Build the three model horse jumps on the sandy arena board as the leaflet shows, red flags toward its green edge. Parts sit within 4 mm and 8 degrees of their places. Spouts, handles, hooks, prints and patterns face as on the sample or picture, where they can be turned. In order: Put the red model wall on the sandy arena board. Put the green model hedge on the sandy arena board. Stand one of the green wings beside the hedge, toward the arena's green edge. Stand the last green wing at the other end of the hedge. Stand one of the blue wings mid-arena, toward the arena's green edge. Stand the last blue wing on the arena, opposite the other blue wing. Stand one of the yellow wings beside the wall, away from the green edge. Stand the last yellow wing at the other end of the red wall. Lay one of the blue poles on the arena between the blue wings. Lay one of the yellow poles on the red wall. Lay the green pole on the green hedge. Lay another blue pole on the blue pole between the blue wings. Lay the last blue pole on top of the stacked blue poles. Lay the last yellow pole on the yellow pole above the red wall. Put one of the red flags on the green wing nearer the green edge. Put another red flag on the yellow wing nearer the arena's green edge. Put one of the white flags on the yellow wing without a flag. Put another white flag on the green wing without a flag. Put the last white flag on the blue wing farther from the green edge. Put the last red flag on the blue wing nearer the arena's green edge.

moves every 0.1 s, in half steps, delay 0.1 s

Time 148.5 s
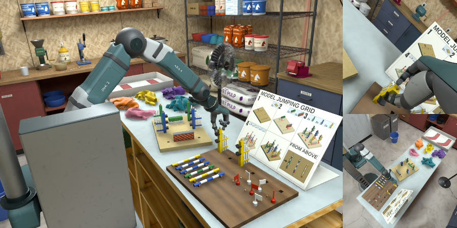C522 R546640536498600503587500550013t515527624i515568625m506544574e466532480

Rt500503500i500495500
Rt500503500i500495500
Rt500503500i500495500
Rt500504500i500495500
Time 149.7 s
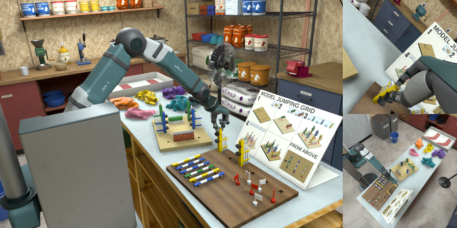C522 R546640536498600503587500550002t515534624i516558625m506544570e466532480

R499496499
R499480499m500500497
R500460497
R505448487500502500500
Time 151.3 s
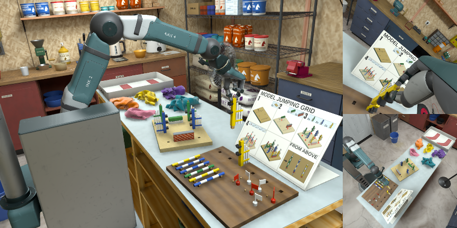C522 R556595511499600503594500534002t515534624i516558625m506544563e453517464

hold
hold
hold
B502500500
B509500500
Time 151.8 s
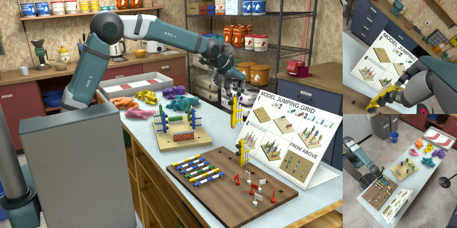C522 R557594511499600503594500534002t515534624i516558625m506544563e453517464

B518500500
B529500501
B538500501
R499500501 B546500502
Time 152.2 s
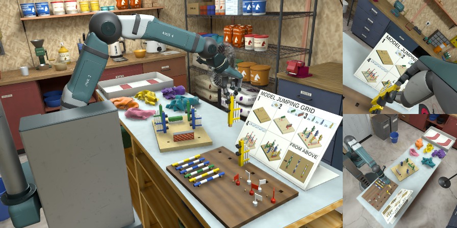C522 R554594517499600503594500534002t515534624i516558625m506544563e450517470

B553500502
B559500502
B565500502
B568500502
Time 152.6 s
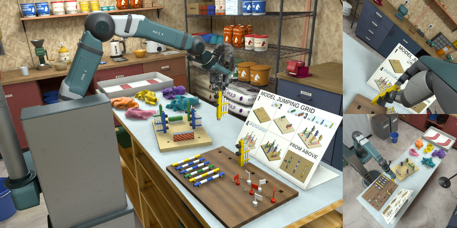C522 R544594537499600503594500534002t515534624i516558625m506544563e440517490

B570500503
Rt503515495m500501500 B571500503
B571500503
B569500502
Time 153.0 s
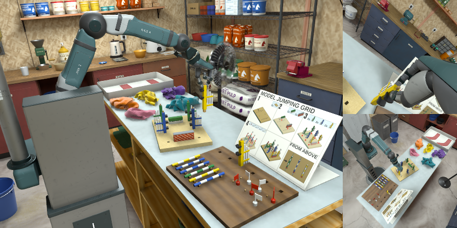C522 R531594564499600503594500535003t516534624i516558625m506544563e427517516

B565500502
B560500502
B553500502
B546500502
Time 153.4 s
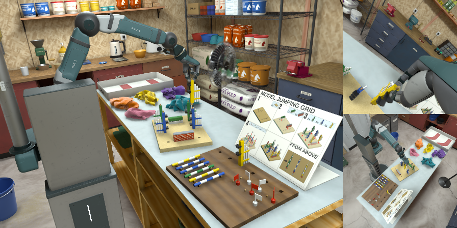C522 R518594590499600503593500536003t516534624i516558625m506545563e415517541

B538500501
B530500501
B520500500
B509500500
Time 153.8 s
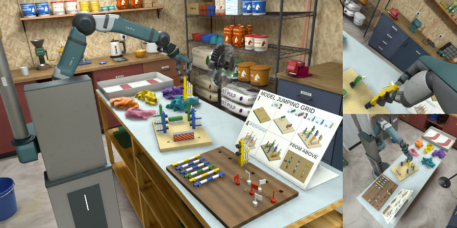C522 R511594605499600503593500536003t516534624i516558625m506545563e407517557

hold
hold
R500500500
hold
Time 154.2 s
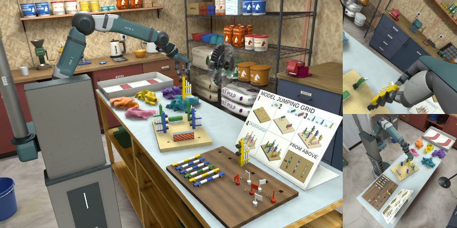C522 R509594608499600503593500536003t516534624i516558625m506545563e406517559

hold
hold
R508520482500504500500
R517542462499506499500
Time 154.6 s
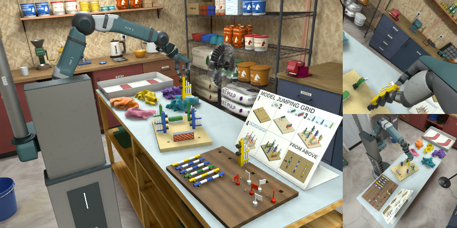C522 R509595608499600503593500536003t516534624i516558625m506545563e407517559

R528566442500510497500
R534580428500514497500
R536588421499514499500
R537592417499514499500
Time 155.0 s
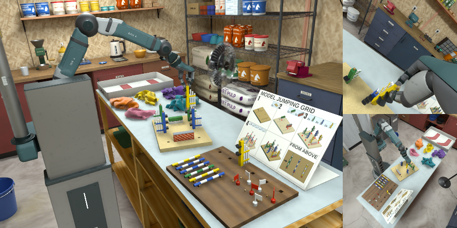C522 R515607597500600503596499529003t516534624i516558625m506545563e411520557

R536590418499514496500
R534582422499514496500
R527566435499510499500
R519548453499508499500
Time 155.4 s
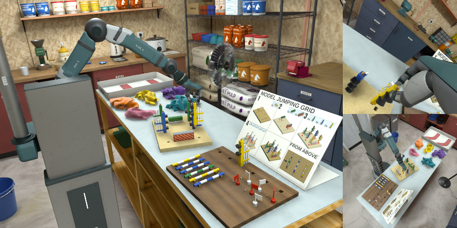C522 R522626581502600502598498519003t516534624i516558625m506545563e421526554

R511524474
R503508489
hold
hold
